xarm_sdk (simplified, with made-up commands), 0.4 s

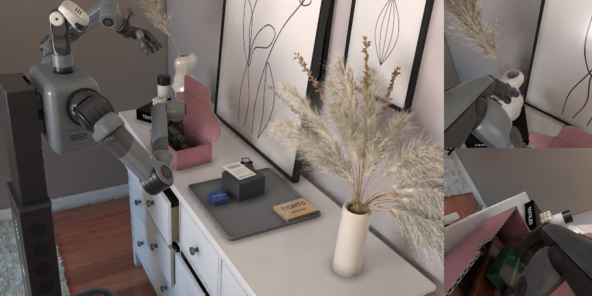R 534 44 1034, 40 9 -91, -5 100 8, 53, tips 17 10 124, 27 80 125, 6 79 125, -15 73 121. L 516 220 1367, 39 -50 -77, -75 -66 4, 96, tips 17 13 122, 29 -106 123, 6 -107 125, -18 -107 121. Base. Camera -302 -1630 1922, 48 75 -45, 85 -53 3
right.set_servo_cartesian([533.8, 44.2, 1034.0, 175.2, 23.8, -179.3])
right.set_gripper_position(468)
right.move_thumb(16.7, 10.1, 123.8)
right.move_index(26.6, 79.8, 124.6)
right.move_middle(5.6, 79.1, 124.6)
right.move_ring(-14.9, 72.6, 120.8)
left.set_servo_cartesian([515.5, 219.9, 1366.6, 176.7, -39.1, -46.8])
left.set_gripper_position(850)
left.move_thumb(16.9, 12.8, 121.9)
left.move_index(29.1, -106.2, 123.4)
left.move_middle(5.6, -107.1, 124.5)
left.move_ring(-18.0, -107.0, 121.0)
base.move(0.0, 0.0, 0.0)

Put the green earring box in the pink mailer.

right.set_servo_cartesian([533.1, 44.6, 1018.3, 175.2, 23.8, -179.3])
right.set_gripper_position(337)
right.move_thumb(19.0, 26.2, 122.4)
right.move_index(25.6, 70.2, 123.7)
right.move_middle(5.6, 73.2, 123.6)
right.move_ring(-15.2, 72.5, 120.9)
left.set_servo_cartesian([518.3, 224.6, 1359.1, 175.6, -38.5, -45.4])
